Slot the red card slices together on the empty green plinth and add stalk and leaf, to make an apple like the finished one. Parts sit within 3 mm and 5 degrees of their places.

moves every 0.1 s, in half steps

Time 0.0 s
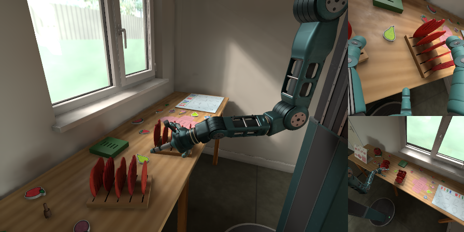C523 R499609428456556570582493557148t500416653i573542653m427542653e604565404

hold
R504502491500498500500t500506500i495497500m505497500
R513502475500494500500t500512500i490494500m510494500
R522504452498490499500i490494500m510494500
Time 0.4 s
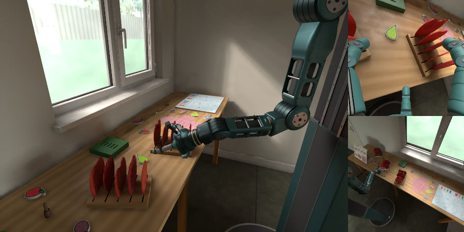C523 R501609425454556569580492560135t500424653i566538653m434538653e606565404

R531508431496486499500t500509500i491495500m509495500
R536510418496484499500t500506500i491495500m509495500
R541510410498482499500t500505500i491495500m509495500
R542510406496480499500t500505500i491495500m509495500
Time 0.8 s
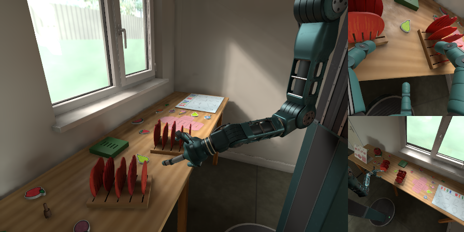C523 R509611407447558562572493569113t500433653i555532653m445532653e612565407

R542512406496480499500t500507500i491495500m509495500
R539512413496482499500t500508500i490495500m509495500
R535510420496484499500t500508500i490494500m510494500
R528508434496486499500t500508500i490494500m510494500
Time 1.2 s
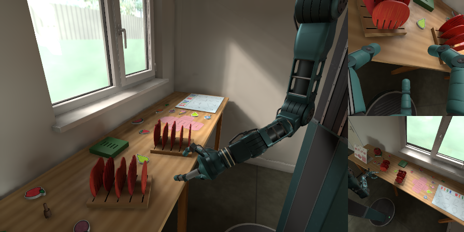C523 R517613389440560553563495578090t500442653i544526653m456526653e615564411

R522506452498490499500t500508500i490494500m510494500
R512504473t500508500i490494500m510494500
R504502489t500508500i489494500m511494500
R500500498500498500500t500511500i489494500m511494500
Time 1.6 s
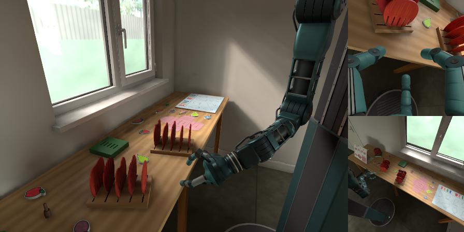C523 R519614384438560550560495580066t500451653i532519653m467519653e614564411

Rt500512500i489494500m511494500
Rt500512500i489493500m511493500
Rt500513500i495497500m507496500
Rt500513499i494497499m506497499
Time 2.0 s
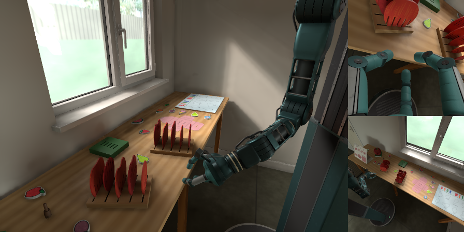C523 R519614384438560550560495580039t500467653i522513653m478512653e614564412

Rt500513499m504498499
Rt500504499i493496498m507496498
Rt500509496i483490493m516491493
Rt500503500i499500500m500500501
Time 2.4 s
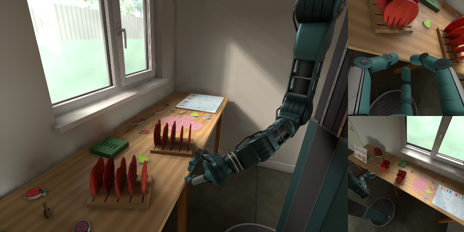C523 R519614384438560550560495580016t500478650i512507649m489507649e614564412

R500498502500502498500t500505499i496498498m504498498
R498494517497508497500t500496502i508505503m492505503
R492486537495516495500t500498501i503502502m497501501
R490478562492526494500t500500501i505503502m495503502
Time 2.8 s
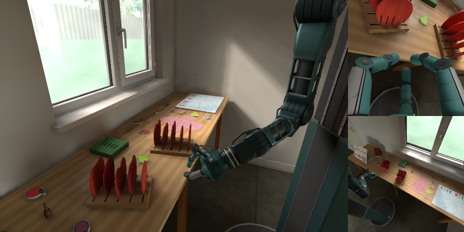C523 R518612389444563553566496575023t500477652i516509652m484509651e614564411

R488470581492534492500t500502501
R489468595489538488500
R490468601487542489500
R495470604485542489500
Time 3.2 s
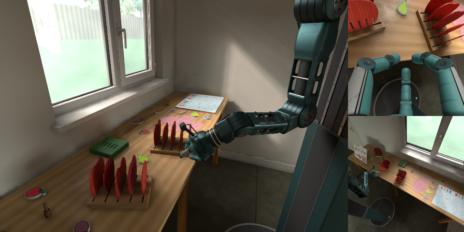C523 R516606409465572560584495554025t500479653i518510652m482510652e614564408

R498472605485542489500
R502478608484542491500
R503484610482542492500
R507492611480542494500
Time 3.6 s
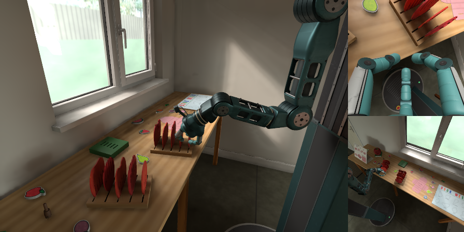C523 R517602432488582556596495528025t500479653i518511652m482510652e608565404

R507498611481540496500
R511506610481536498500
R513512610482534500500
R519518607484532504500
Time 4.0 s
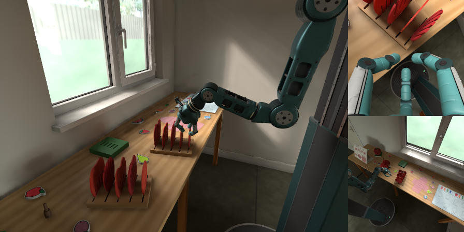C523 R520604454502589545600496503025t500479653i518511652m482510652e598564407

R520520606484530504500
R523520597487526505500
R522518585489520507500
R519516563493514506500
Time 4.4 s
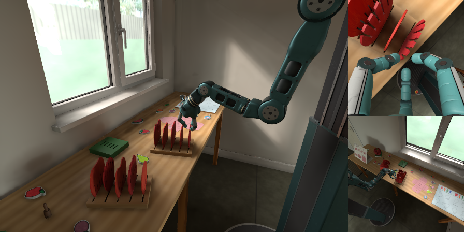C523 R525609473506593535599499486025t500479653i518511652m482510652e593563413

R512510544495510503500
R505504521498506500500
hold
hold
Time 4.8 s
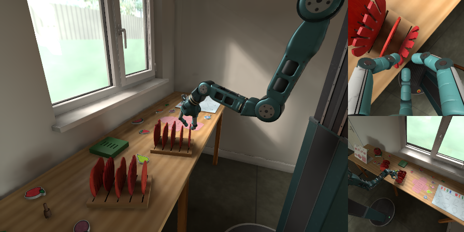C523 R525609478506594533598500482025t500479653i518511652m482510652e591563415

hold
R500514492500500502500
R499526488
R500534490
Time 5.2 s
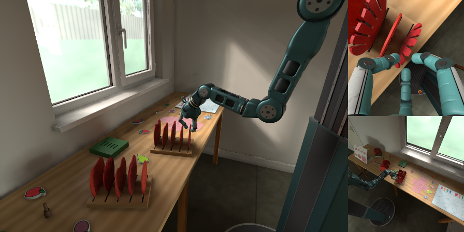C523 R525613476506594534598500482025t500479653i518511652m482510652e592563414

R499532496
R500522498
hold
hold
Rt500503500i498499500m502499500
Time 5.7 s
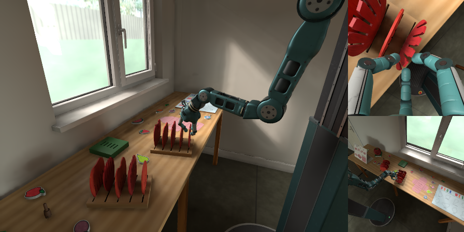C523 R525616476506594534598500482025t500479653i518511652m482510652e593563414

Rt500505500i496498500m504498500
Rt500505500
Rt500505500i496498500m504498500
Rt500505500i496498500m504498500
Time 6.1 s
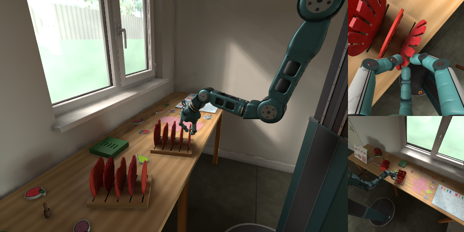C523 R525616476506594534598500482016t500484653i515509652m485508652e593563414

Rt500505500i496498500m504498500
Rt500505500i496498500m504498500
Rt500506500i496498500m504498500
Rt500500499i496498500m504497500
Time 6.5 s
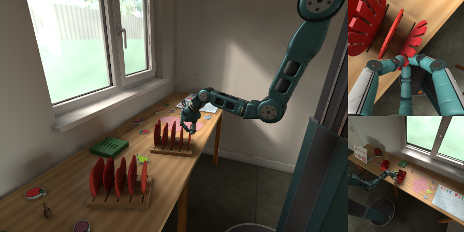C523 R525616476506594534598501482008t500489653i512507653m489507653e593563414

Rt500505497i495497497m505497497
R500502500t500512493i486492491m514492491
Rt500521488i479488484m521488484
Rt500522487i479487484m522487483
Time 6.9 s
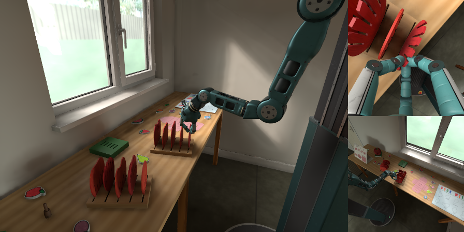C523 R525617476506594534598501482001t500489653i507504650m493504650e593563414

Ri481489486m519488485
Ri482489487m518489486
Ri483489487m518488486
Ri483489487m518488486
R500496500i483489487m518488486
R500482500i483488487m518488486
R500464500i483488487m517488486
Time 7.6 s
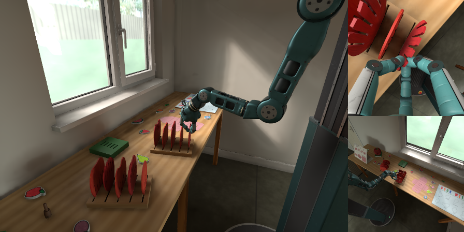C523 R525615476505594534598501482000t500489653i506503650m494503650e593563414

R500442500i485488488m516488488
R500426500i485488489m516488488
R500418500t500523486i485488488m519489485
R500416500i486488489
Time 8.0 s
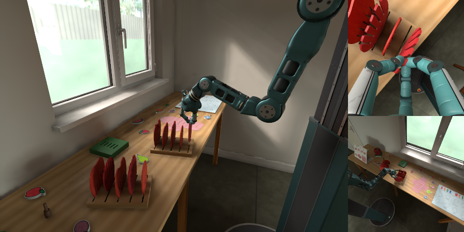C523 R525601476505594534598501482000t500489653i506503650m494503650e591563415

R500416502i486488489
R501416504500502500500i486488489
R507418513502504501500i486487489
R514426525503506503500i487487489
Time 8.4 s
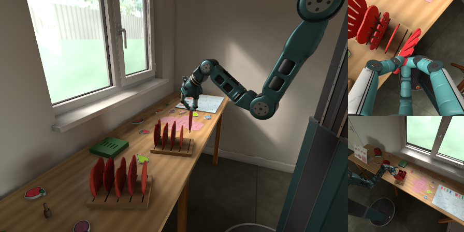C523 R526584477505594534598502481000t500489653i506503650m494503650e587561419

R523442544506510507500i487487489
R527458555508512508500i487487489
R526474549508512506500i487487489
R518482535505508505500i488487489
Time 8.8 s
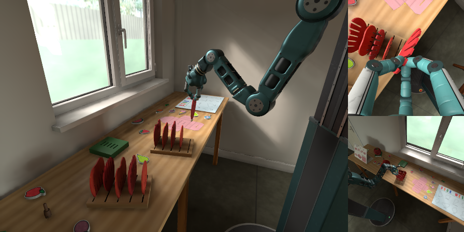C523 R531574487503592538596508474000t500489653i506503650m494503650e585560423

R508492517t499524486i488486490
Rt499524485i488486490
R500500500t499524485i489486490
Rt499524485i489486490
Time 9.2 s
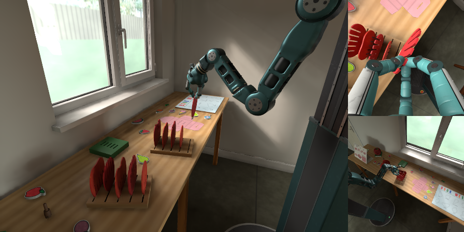C523 R532573489502592539596509473000t500489653i506503650m494503650e586560424

Rt499524485i489486490
Rt499524485i489485490 B500500506
Rt499524485i489485490 B500500516
Rt499524485i490485490 B500500529
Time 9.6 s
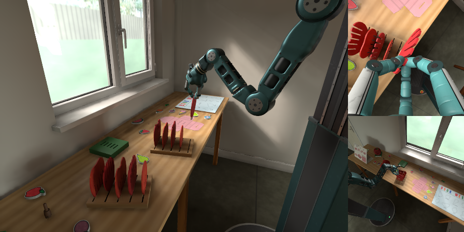C523 R529573487501592539597509476000t500489653i506503650m494503650e585560423

R497500497t499524485i490485490 B500500541
Rt499524485i490485491 B500500552
Rt498524485i490485491 B500500561
Rt498524485i491484491 B500500568
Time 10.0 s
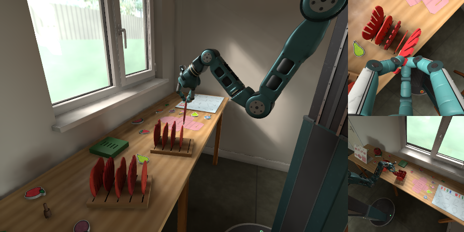C523 R517573470495592539599509491000t500489653i506503650m494503650e583560417

R500500498t498524484i491484490 B500500574
Rt498525484i491484491 B500500578
Rt498525484i491484491 B500500581
Rt498525484i492484491 B500500582
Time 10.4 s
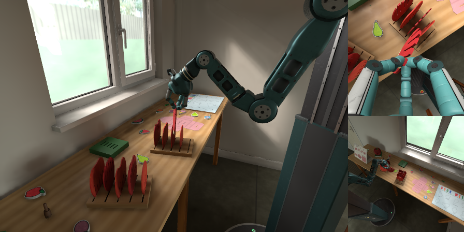C523 R505573444487592537599509513000t500489653i506503650m494503650e581560407

Rt498525484i492484491 B500500580
Rt498525484i492483491 B500500577
Rt498525484i492483491 B500500572
Rt498525484i493483492 B500500566
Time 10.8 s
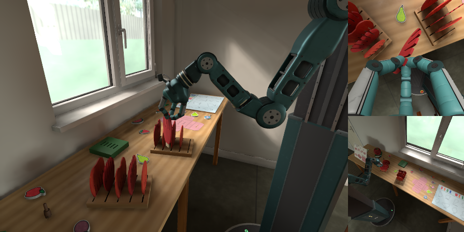C523 R499573416479592533593509535000t500489653i506503650m494503650e581560397

Rt498525484i493483492 B500500557
Rt498525484i493483492 B500500548
R500500502t498525484i493483492m519489486 B500500537
Rt498525484i494484493 B500500525
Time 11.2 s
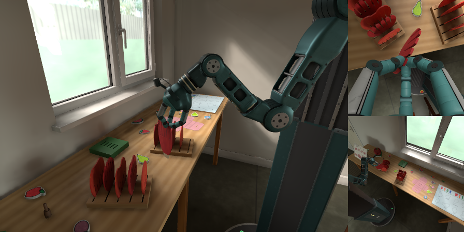C523 R499573400475592530588509547000t500489653i506503650m494503650e582560391

Rt498525484i494484493 B500500513
R501498504t498525483i494484492m519489485 B502500502
Rt498525484i494484493m519488485 B508500494
R498500500t498525484i494484493m519488485 B518500487
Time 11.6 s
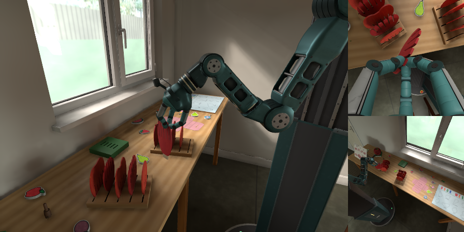C523 R498573399474592530588509547000t500489653i506503650m494503650e582560389

Rt498525484i494485493m519488485 B527500481
Rt498525484i494485493m519488485 B535499475
R493502496t498525484i494485494m519488485 B543499470
Rt498525484i494485494m519487485 B550498466
